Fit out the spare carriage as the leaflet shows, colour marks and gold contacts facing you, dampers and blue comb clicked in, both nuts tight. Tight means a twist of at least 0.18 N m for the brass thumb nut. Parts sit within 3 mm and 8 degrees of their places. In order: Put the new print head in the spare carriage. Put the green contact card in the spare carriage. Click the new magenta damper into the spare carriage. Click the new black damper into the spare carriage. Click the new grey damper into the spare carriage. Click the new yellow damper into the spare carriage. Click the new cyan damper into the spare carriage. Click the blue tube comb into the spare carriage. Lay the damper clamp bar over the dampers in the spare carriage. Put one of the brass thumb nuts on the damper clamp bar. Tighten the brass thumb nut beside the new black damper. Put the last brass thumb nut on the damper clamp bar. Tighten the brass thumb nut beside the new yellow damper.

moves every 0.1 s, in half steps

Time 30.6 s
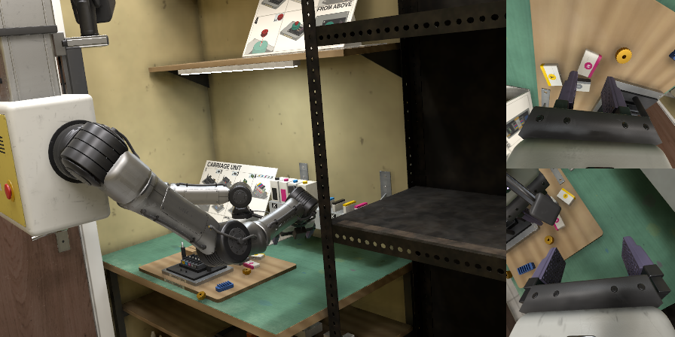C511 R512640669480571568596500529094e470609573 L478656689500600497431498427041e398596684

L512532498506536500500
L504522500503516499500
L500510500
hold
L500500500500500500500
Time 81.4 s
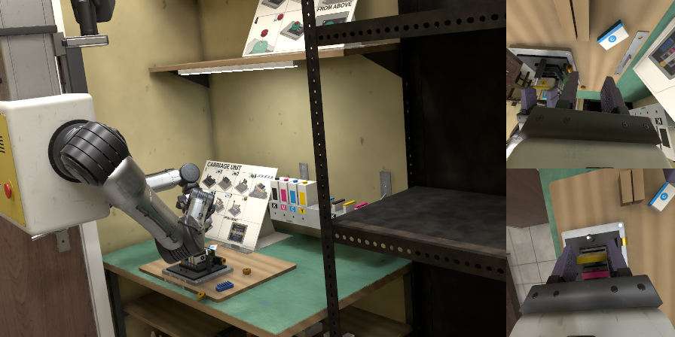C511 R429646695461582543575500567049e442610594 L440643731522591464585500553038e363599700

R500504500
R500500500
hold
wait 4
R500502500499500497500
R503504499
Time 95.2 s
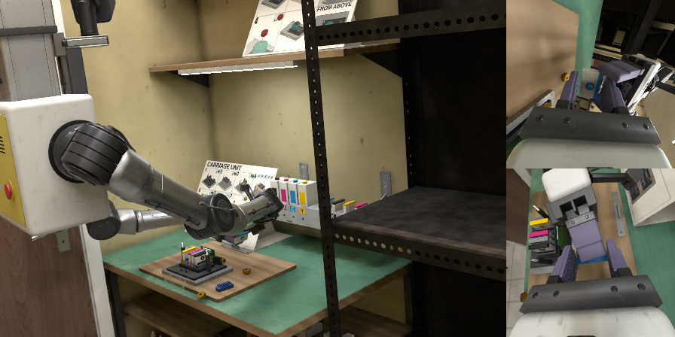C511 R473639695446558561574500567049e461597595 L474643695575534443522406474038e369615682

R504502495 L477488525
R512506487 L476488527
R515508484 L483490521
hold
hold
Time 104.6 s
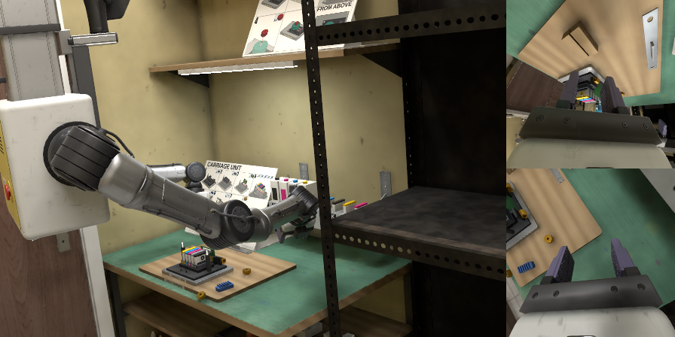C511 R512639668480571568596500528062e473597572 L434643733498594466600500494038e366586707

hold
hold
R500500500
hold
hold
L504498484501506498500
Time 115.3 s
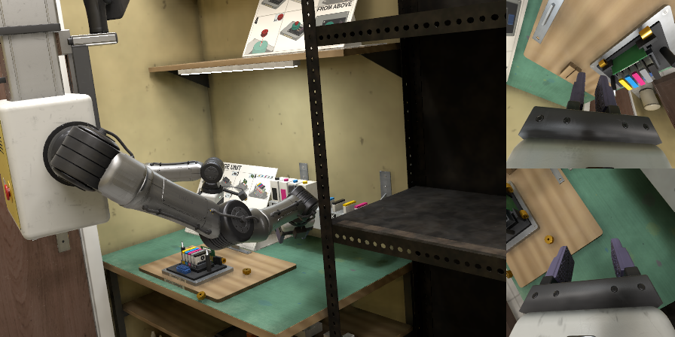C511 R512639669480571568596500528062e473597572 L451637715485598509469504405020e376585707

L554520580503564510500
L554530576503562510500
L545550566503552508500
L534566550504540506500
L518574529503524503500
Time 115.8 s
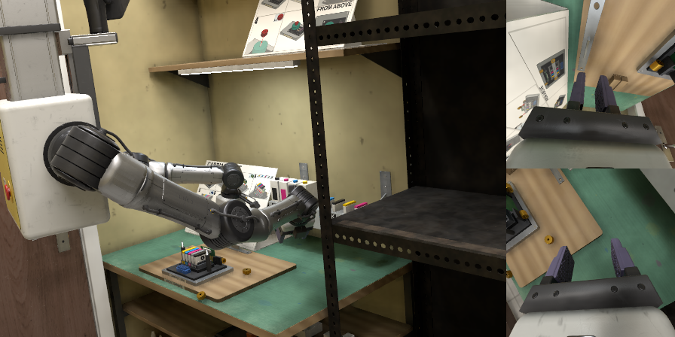C511 R512639669480571568596500528062e473597572 L463647734483597518427500432020e395584701

L508572512502510501500
L503556503
L500534500
L500514500
hold
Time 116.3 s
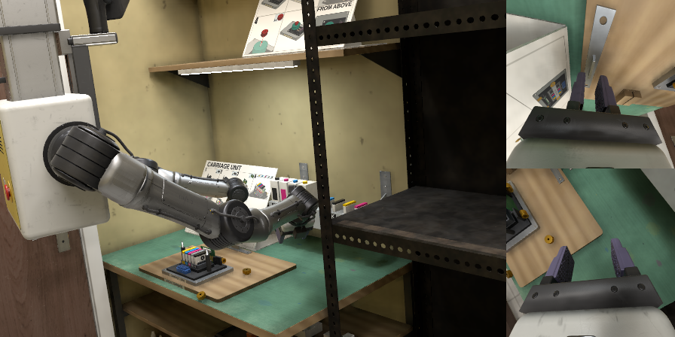C511 R512639668480571567596500528062e473597572 L464659735484597519424500435020e401587696

hold
hold
hold
L500508500
L502516501500502500500
L503524499
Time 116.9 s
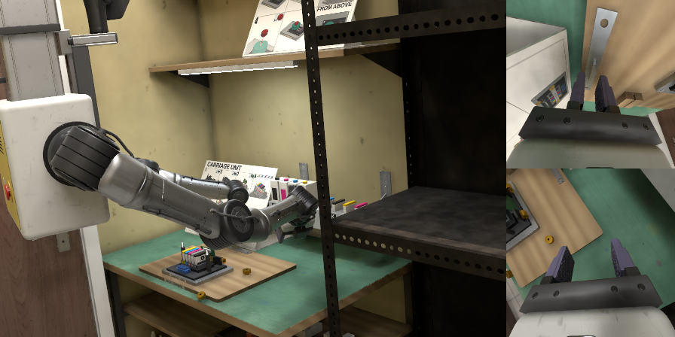C511 R512639669480571568596500528062e473597572 L465661735484597520423500436020e402588695

L503526499499502502480
L501524498
L501516498
hold
L499502502
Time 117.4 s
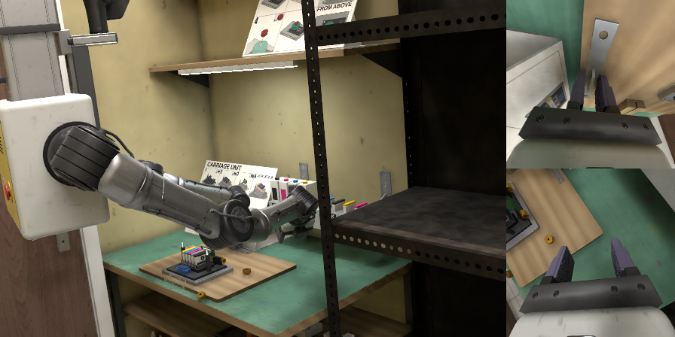C511 R512639669480571568596500528062e473597572 L465666735483597519423500436020e405590692

hold
hold
hold
hold
L500490496
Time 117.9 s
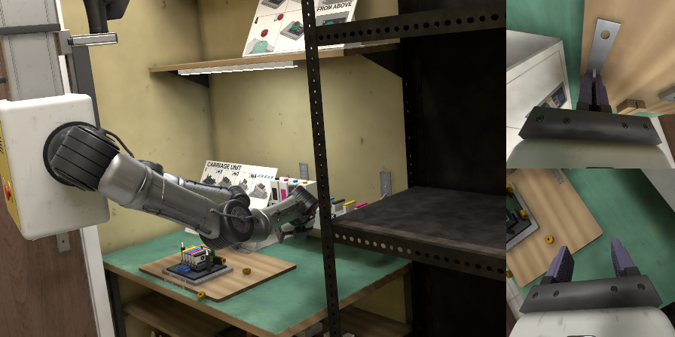C511 R512639669480571568596500528062e473597572 L465665735483597519423500436003e405590691

L495476491
L485456479e446486543
L475440462500498500500
L461436441
L454440427500498500500
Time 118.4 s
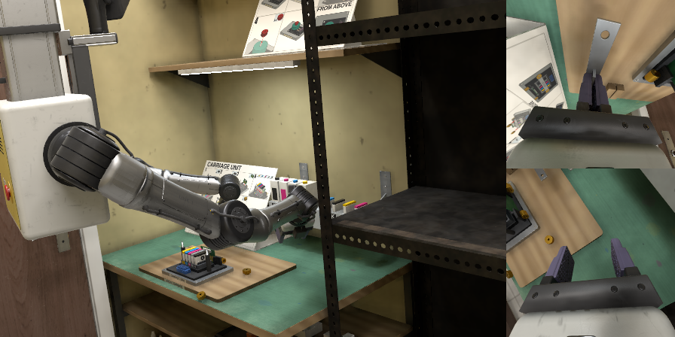C511 R512639669480571568596500528062e473597572 L460653727484597520423501436003e390587702

L449446419
L448448416497498501500
L446454416
L445460413499498502500
L445470411499496502500
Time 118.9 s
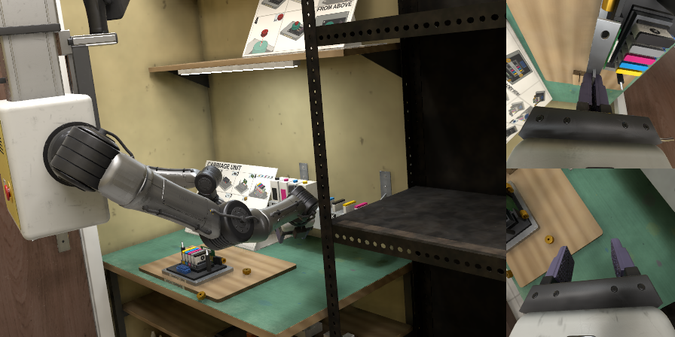C511 R512639669480571568596500528062e473597572 L446640704484597520424501435003e373584708

L448482414
L457500431
L467516448
L482520471
L494516489
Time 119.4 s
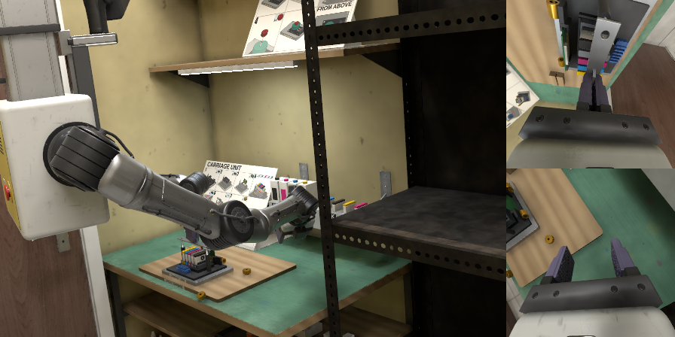C511 R512639668480571567596500528062e473597572 L436641688483597520425500434003e367587707

L499508497
hold
hold
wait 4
L502502501
hold
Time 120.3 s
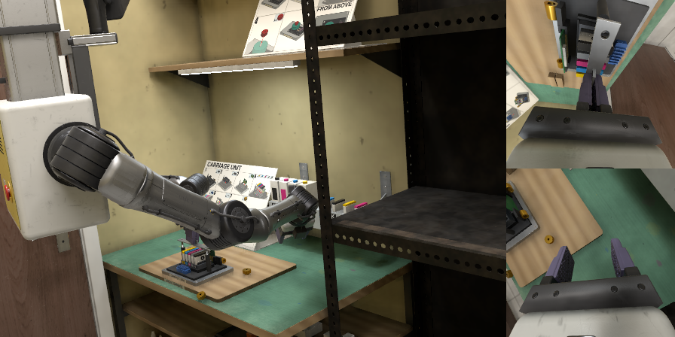C511 R512639669480571568596500528062e473597572 L436642688483597519425500434003e367587707

L500506500500498500500
L500508500
L500510500
L500508500
L500508500
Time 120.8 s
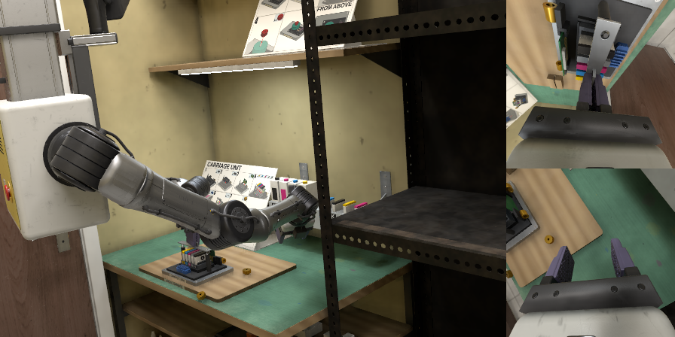C511 R512639668480571567596500528062e473597572 L436644688483597519426500433003e368588706

L500510500
L500510500
L500508500
L500508500
L500510500
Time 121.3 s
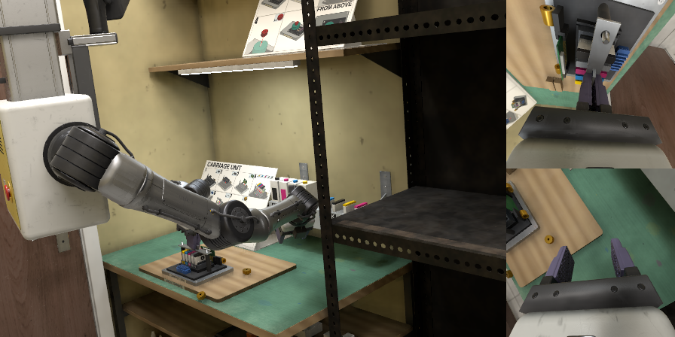C511 R512639669480571568596500528062e473597572 L436647688483597519426500433003e368589706

L500508500
hold
hold
L500500500
hold
hold
hold
L500500500500500500513
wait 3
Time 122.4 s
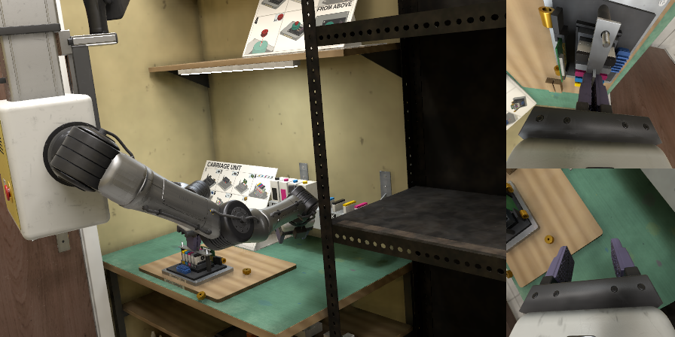C511 R512639669480571568596500528062e473597572 L436647688483597519426500433008e368590706

hold
hold
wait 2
R500498500 L500498500
R500488500e500488500 L500488500e500488500
R500474500e500472500 L500474500e500472500
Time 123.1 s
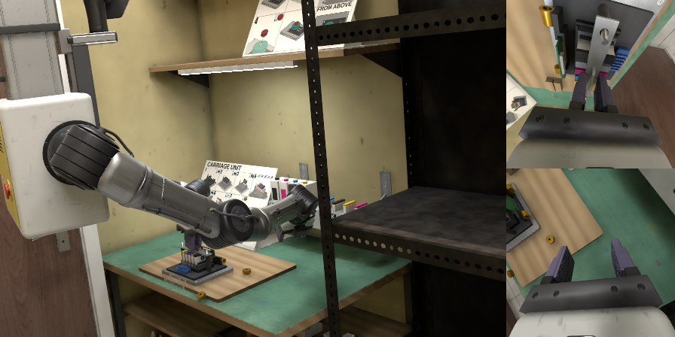C511 R512637668480571567596500528062e473597572 L436645688483597519426500433016e368589706

R502458501e500460500 L502460501e500460500
R502450501e501458498 L502450501e499456502
R500450500e501458498 L500448500e499456502
R500454500e501460498 L500454500e499456502
R498458499e500460500 L498460499e500460500
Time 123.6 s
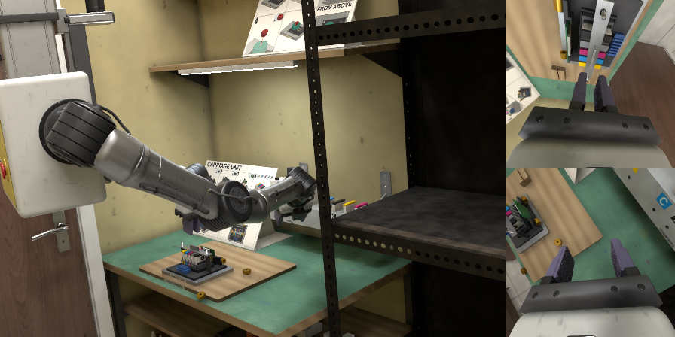C511 R512625669480571568596500528062e473586571 L436633688483597519426500433016e368577706

R500458500e500458500 L500458500e500458500
R500460500e500458500 L500458500e500458500
R500462500e500458500 L500460500e500460500
R500460500e500458500 L500462500e500460500
R500466500e499458502 L500466500e501462498
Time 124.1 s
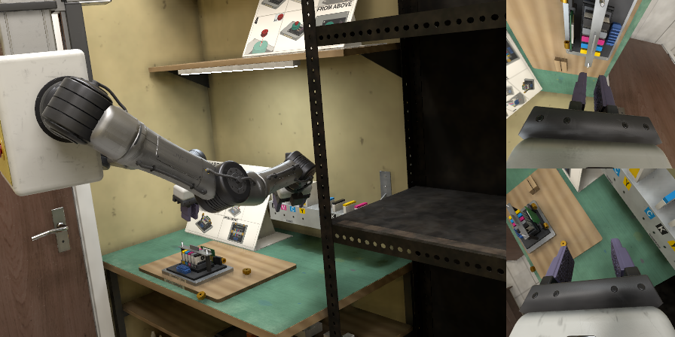C511 R512614668480571567596500528062e473575571 L436622688483597519426500433016e367566706

R500476500e499462504 L500476500e501468498
hold
R498498499
hold
hold
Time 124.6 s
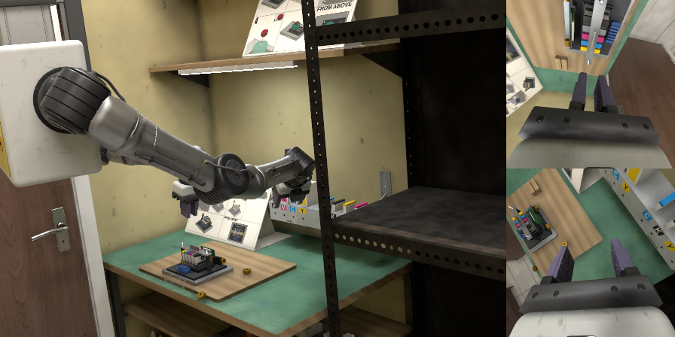C511 R512612668480571567596500528062e473570572 L436620688483597519426500433016e368562706

hold
L503502488499494497500
L504508474500486494523
L506518453499474487500
L509526441499462480500
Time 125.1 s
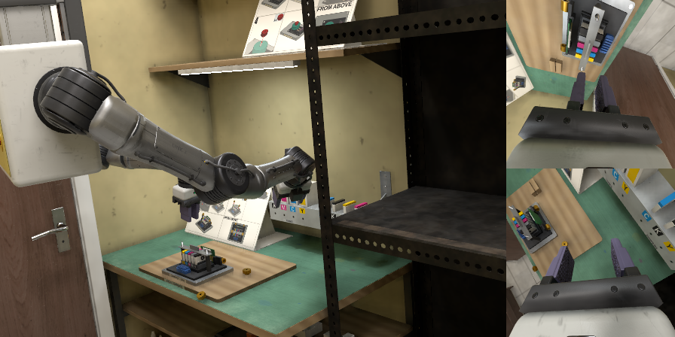C511 R512612669480571568596500528062e473570572 L437622683486598517433503426020e368565704

L511532435499454476500
L511536435500450474500
L510540437498448473500
L511540442498446473500
L510542444498446473500
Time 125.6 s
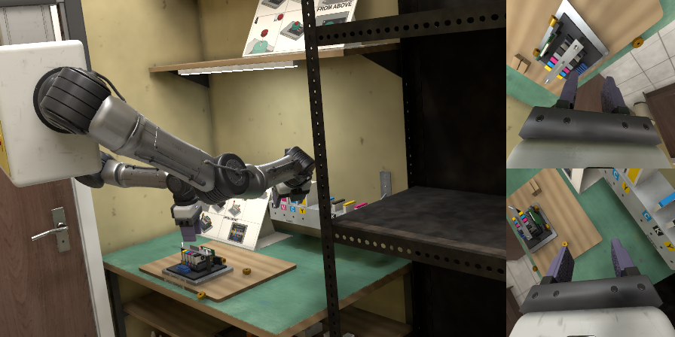C511 R512612668480571567596500528062e473570572 L440632666502599513476514404039e365577695

L510542444499446471500
L509544445500448472500
L510544448500448474500
L509546450498446473500
L509548452498446473500
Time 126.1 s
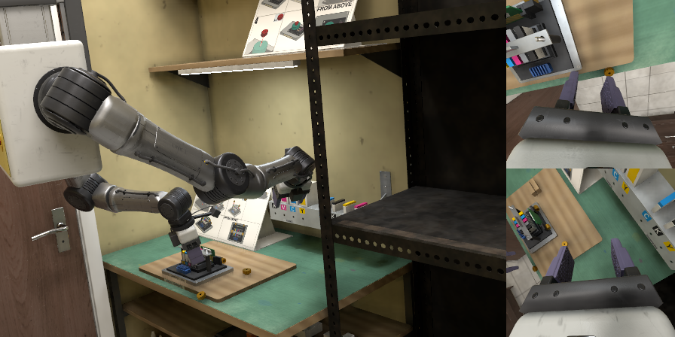C511 R512612669480571567596500528062e473570572 L442644651519596518529512405039e361591680

L508552454500448474500
L506558457500452474500
L505558465500462478500e490532440
L503554475500472485500e497522454
L503540488499484491500
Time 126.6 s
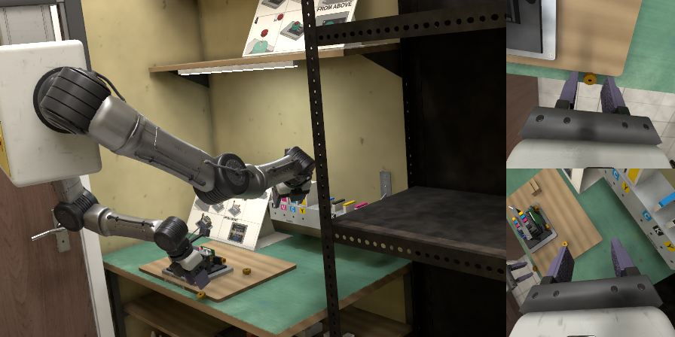C511 R512612668480571567596500528062e473570572 L444660641530591528566501425039e358601663

L500524494
L500510500
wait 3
L500500500
hold
hold
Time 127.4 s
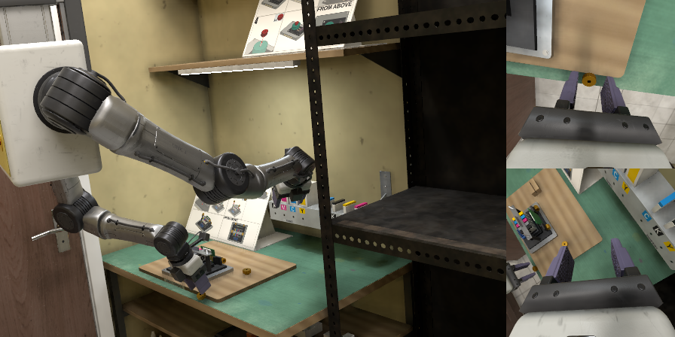C511 R512612669480571568596500528062e473570572 L444662641530591528566501425039e358602661

L500506500
L498514499499500502500
L498522499
L500526500499500502479
L500522500
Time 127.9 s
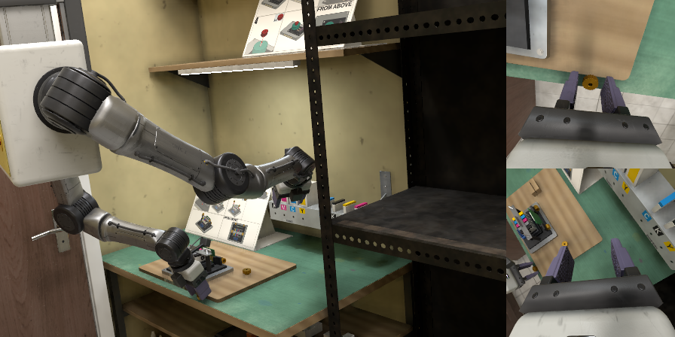C511 R512612668480571567596500528062e473570572 L444666641529592527566501425039e358602660

L500514500
L498508499
hold
L500500500
hold
hold
L500500500500500500490
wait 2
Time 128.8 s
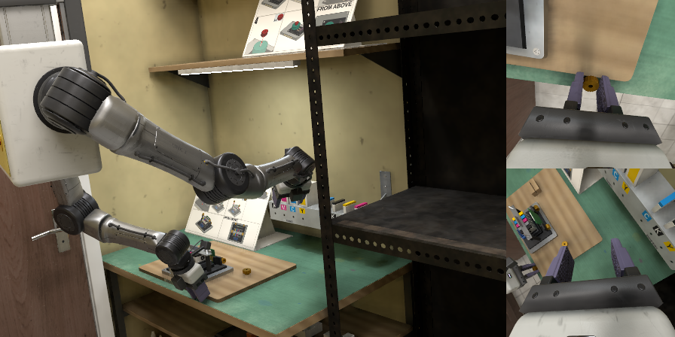C511 R512612668480571568596500528062e473570572 L444668641529592527566501425024e359603659

L499490502498494499500
L500478504494486498500
L501460513487468495500
L503450520481446494500e488502493
L503446529475426492500e490506481
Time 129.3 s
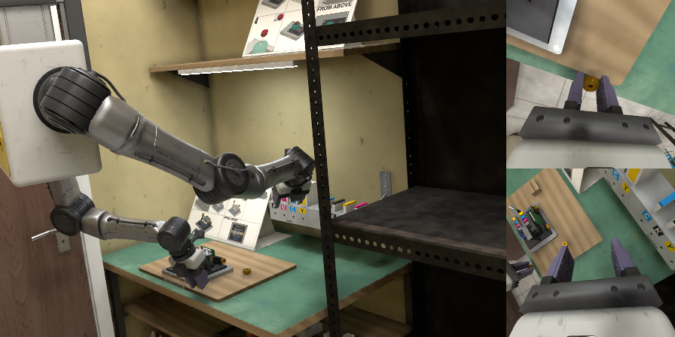C511 R512612668480571568596500528062e473570572 L444661643526593525582493443024e356603659

L505450535471414491500e491512468
L505458536470408490500e495514459
L505460536471406491500e502516453
L505462541475404492500e512514449
L505464541476404495500e521514448
